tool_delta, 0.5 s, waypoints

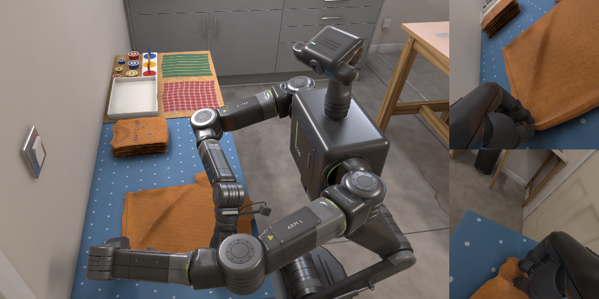R 29 899 509, 0 100 0, -10 0 -99, 0, tips 15 40 125, 21 52 126, 2 48 125, -12 47 122, -28 49 110. L -256 886 510, 0 100 0, 20 0 -98, 0, tips 16 -41 125, 22 -54 127, 3 -50 125, -12 -47 122, -28 -49 109. Base. Camera 1714, 1 66 75, 100 -2 0

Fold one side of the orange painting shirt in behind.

R498491476497500496500t504534482i497478490m502491495r500501500l500500500 L499497492498500500500t503465482i496522490m501508496r500499500l500500500 B500500500
